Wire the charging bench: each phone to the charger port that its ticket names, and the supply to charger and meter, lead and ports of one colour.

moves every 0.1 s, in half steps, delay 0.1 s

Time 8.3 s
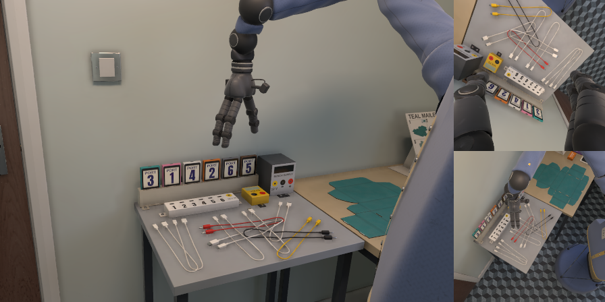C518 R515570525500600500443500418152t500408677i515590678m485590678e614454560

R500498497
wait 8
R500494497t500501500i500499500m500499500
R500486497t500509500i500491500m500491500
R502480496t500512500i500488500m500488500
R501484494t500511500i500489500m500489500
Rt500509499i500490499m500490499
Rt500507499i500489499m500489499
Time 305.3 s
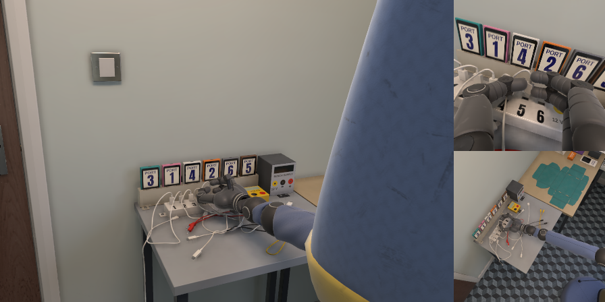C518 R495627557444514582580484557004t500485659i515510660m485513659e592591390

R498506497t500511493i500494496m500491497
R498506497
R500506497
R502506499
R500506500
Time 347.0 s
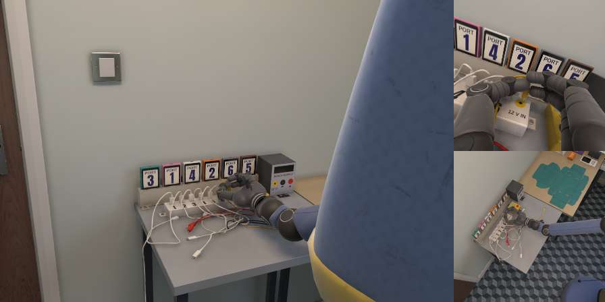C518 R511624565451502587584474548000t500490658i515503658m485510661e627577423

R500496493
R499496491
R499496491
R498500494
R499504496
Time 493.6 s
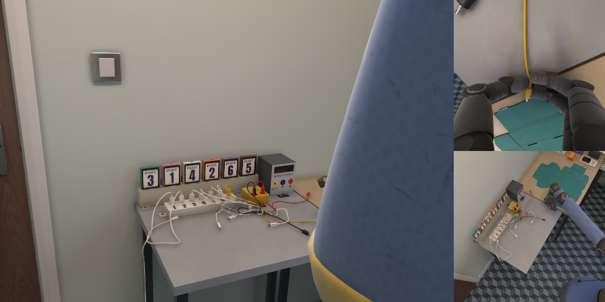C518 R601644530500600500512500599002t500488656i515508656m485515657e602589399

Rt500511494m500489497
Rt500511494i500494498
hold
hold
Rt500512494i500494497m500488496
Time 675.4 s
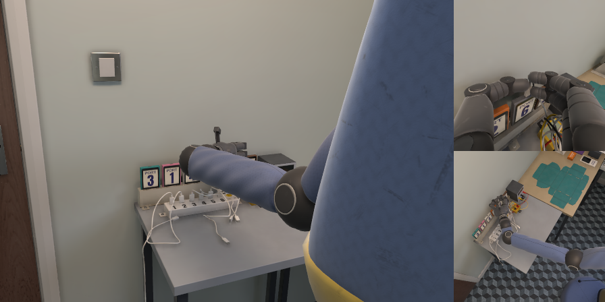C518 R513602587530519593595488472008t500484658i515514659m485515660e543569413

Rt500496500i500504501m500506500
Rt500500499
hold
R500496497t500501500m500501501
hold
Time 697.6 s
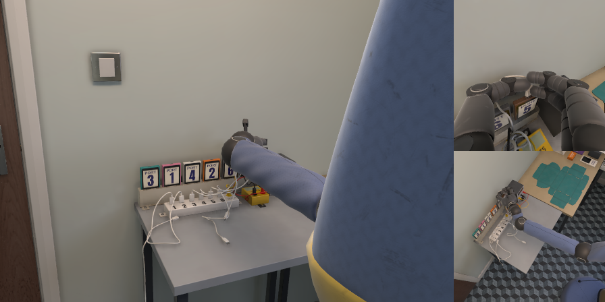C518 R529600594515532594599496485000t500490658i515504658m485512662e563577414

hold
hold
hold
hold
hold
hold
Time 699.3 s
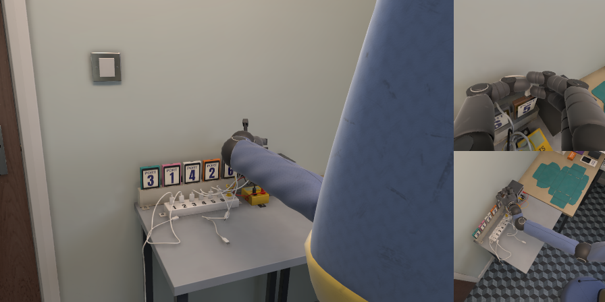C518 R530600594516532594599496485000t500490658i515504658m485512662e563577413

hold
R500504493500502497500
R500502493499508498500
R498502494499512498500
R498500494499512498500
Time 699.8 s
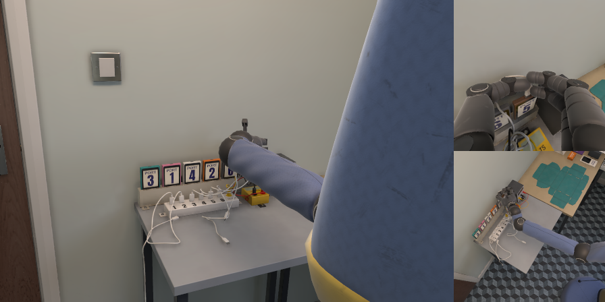C518 R530600594520532593598496480000t500490658i515504658m485512663e560576414

R497500492500514500500
R498500494500514500500
R498502494500510500500
hold
R498500494
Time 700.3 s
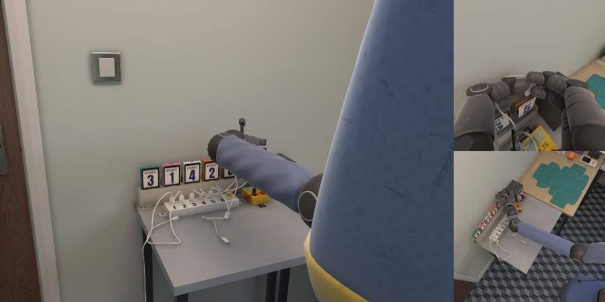C518 R530600594527532591596497472000t500490658i515504658m485512663e555573416

hold
hold
hold
R499504496
R498508497
R498510497
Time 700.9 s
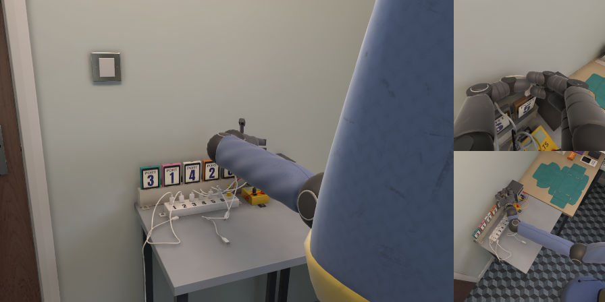C518 R530600594527532591596497472000t500490658i515504658m485512663e554572416

R499512496
hold
R497512495
R497514495
hold
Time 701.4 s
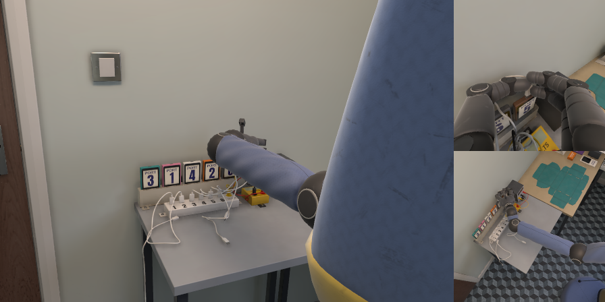C518 R530600594527532591596497472000t500490658i515504658m485512662e554572417

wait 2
R498506494
R498502494
R498498494499502498500
R498494494
hold
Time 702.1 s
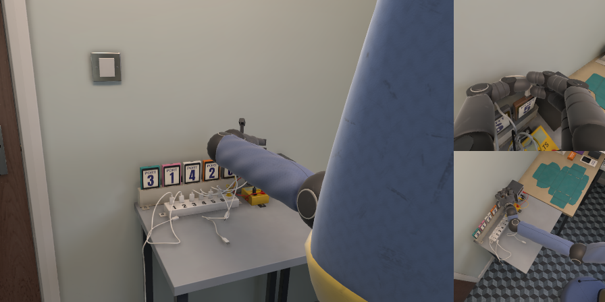C518 R530600594528533590596496472000t500490658i515504658m485512663e554572417

hold
hold
hold
hold
R498498497
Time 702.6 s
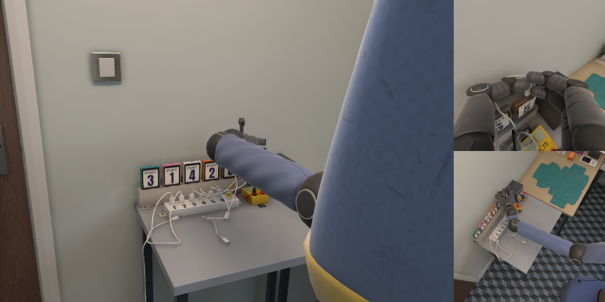C518 R530600594528533590596496472000t500490658i515504658m485512663e554572416

R498500497
R498504494497500500500
R497506495494500499500
R497506495493498497500
R497504495492498499500
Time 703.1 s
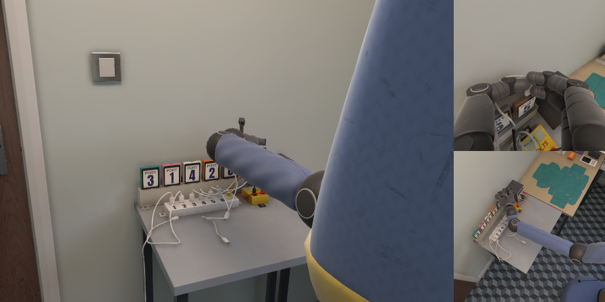C518 R530600594528534590596496472000t500490658i515504658m485512663e554572417

R497504495489498498500
R495504493489500498500
hold
R497506492496500498500
hold
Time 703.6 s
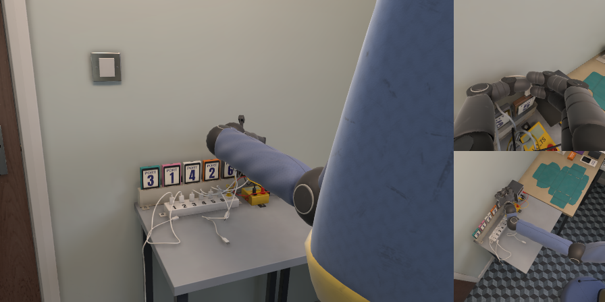C518 R530600594527540588596493474000t500490658i515504658m485512663e553571418

R497504492
hold
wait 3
R496504491496500501500
R497504490492498503500
R497504490491496504500
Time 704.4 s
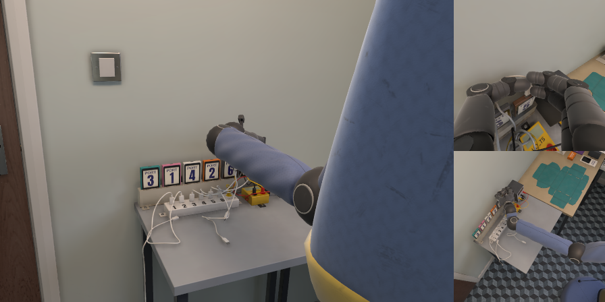C518 R530600594526542587596493475000t500490658i515504658m485512663e552571418

R499504491488496504500
R499504491488496504500
R497504490486496505500
R497506490488498504500
hold
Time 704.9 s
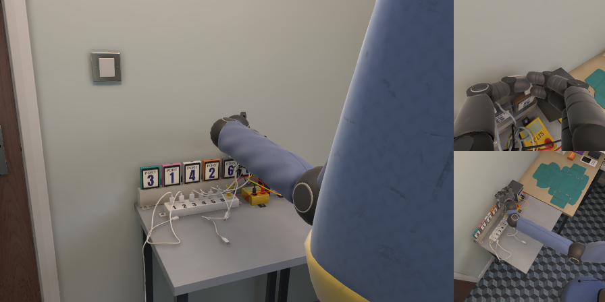C518 R529600594522550584597494478000t500490658i515504658m485513663e552570419

R498504494
hold
hold
hold
hold
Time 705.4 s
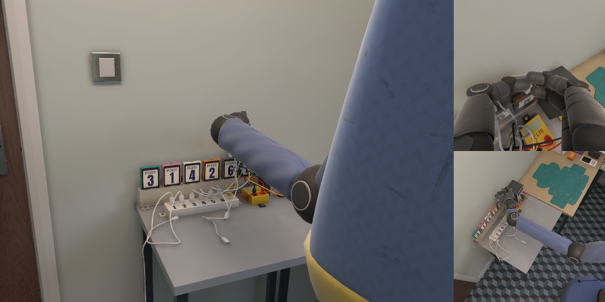C518 R529600594522552583597494478000t500490658i515504658m485513663e552570419

hold
hold
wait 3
R498504494
R498508494
R500514493
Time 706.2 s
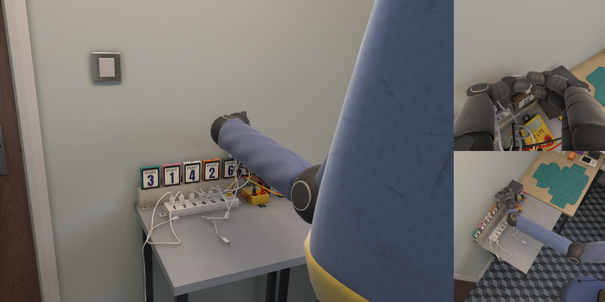C518 R529601594522551583597494478000t500490658i515504658m485513663e552570419

R500518493
R498518494
R498522494
R499522496
R501522494
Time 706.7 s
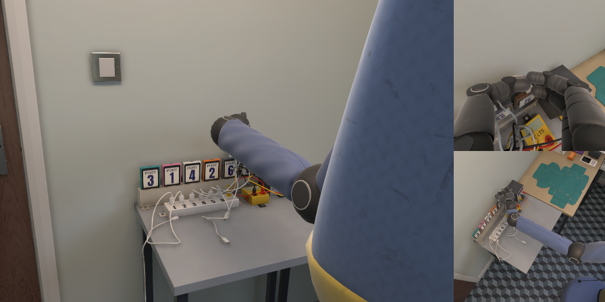C518 R529601594522551583597494478000t500490658i515504658m485514663e552569419

R501524494
hold
hold
hold
R500512493
R500502493m500485492
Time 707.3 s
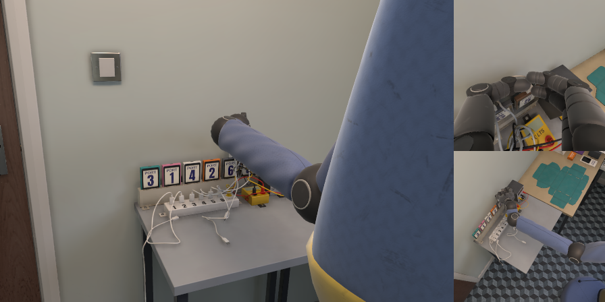C518 R529601593521552583597494478000t500490657i515504658m485514663e551569419

Rt500504497i500500499m500490493
Rt500495500i500509502m500499496
R500500493t500489502i500515503m500505497
Rt500488502i500516503m500506497
Rt500488503i500509501
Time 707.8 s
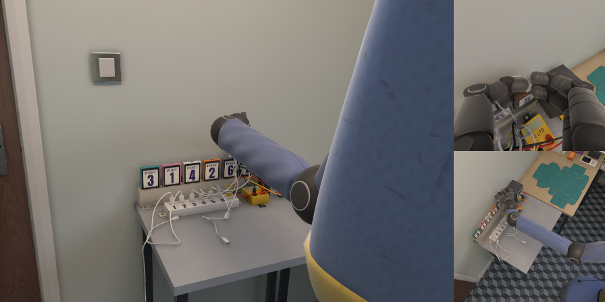C518 R529601593521552583597494479010t500484657i515516660m485517660e551570419

Rt500491502m500503500
Rt500494501
hold
hold
R499494496t500498500
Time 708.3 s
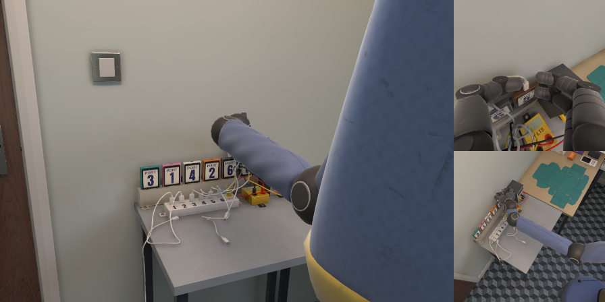C518 R529602593521552583597494478021t500476659i515519660m485520660e551570418

R497492492t500499500
R497490490t500500501
R497486485
R496484481t500501501
R494480477t500501500
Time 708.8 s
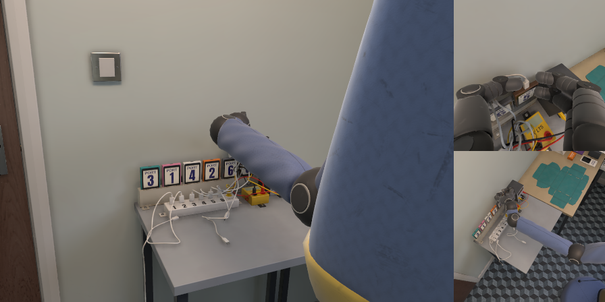C518 R529600591521552583597494479020t500477659i515519660m485520660e551571417

R494482477
R497486485t500501500
R500492493t500502499
hold
hold
hold
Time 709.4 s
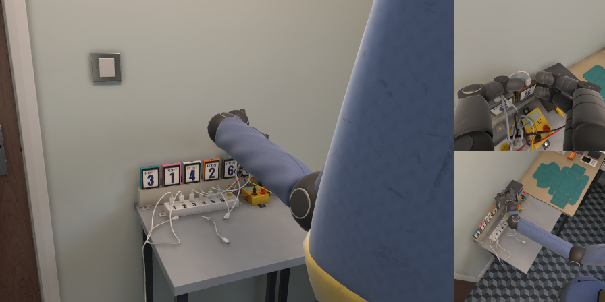C518 R528598588522552583597494478018t500479658i515519660m485520660e551572415

R497494492
R497494485
R493494473500498500500
R492494461496494501500
R493494446481476508500e523526464
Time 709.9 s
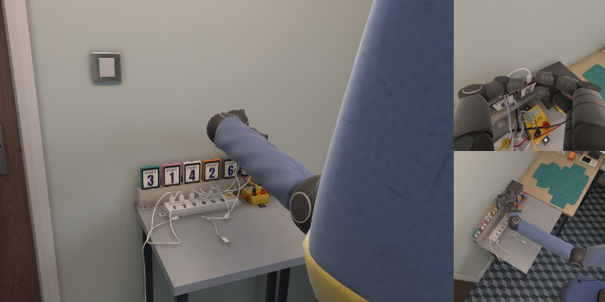C518 R527597583520553582598494481018t500479658i515519660m485520660e551573411

R496490436468458518500e535532460
R501490440464450518500e532526472
R503492449463450514500e512508489
R502496454465450510500
R499496454465450510500
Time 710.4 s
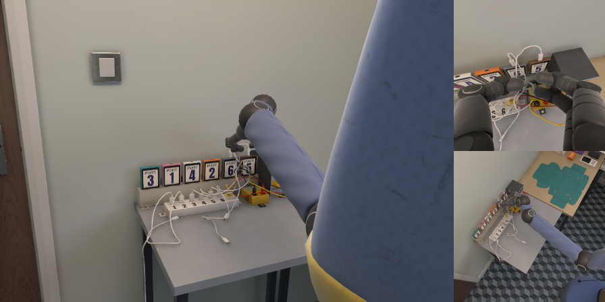C518 R525597569482575563598506521018t500479658i515519660m485520660e556578404

R496502436460444506500
R491506415457436501500
R487510399458444493500
R483514390464462484500
R482518388468478476500
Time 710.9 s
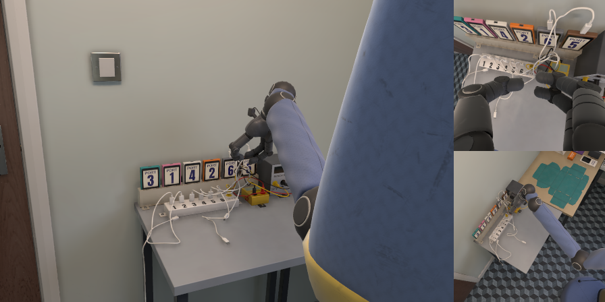C518 R522600547466591522580516557018t500479658i515519660m485520660e555577406

R479522387470490475500
R477526389474498477500
R476530387476502480500
R477536389481504484500
R478540390487504485500
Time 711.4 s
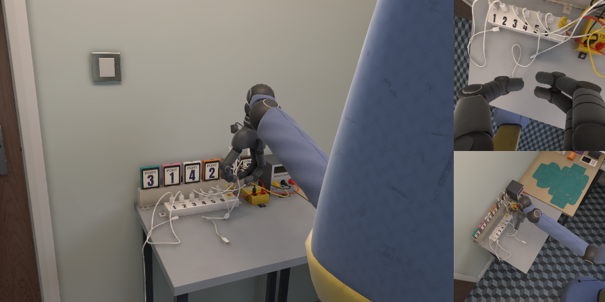C518 R516608518484599502582512556018t500479658i515519660m485520660e575585402

R479548395491504487500
R482550402495502486500e537520459
R485556424498502487500
R489560447501504487500
R494560470500504490500
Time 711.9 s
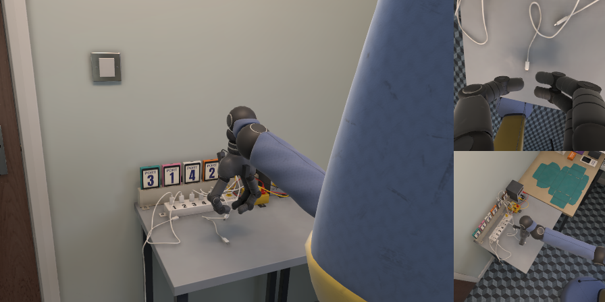C518 R512622496497600500584502553018t500479658i515519660m485520660e587589394

R497554485501502494500
R498538494
R502524496
R500510497
hold
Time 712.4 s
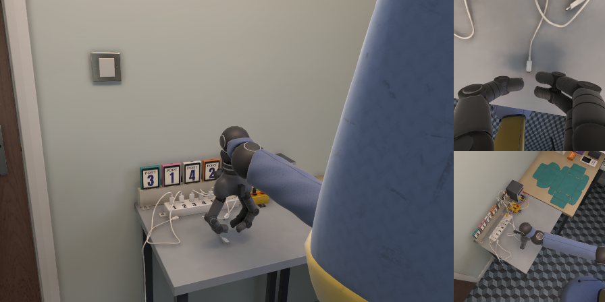C518 R512632494500600500585500553018t500479658i515519660m485520660e588590392

hold
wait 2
R493502507
R486510518
R480520527499502498500
R478526528
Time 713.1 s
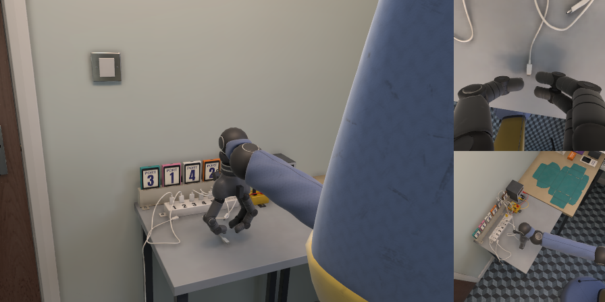C518 R510634497500600500585500553018t500479658i515519660m485520660e585589394

R483526522502502499500
R491526511
R498520504
R500516500
R500510497
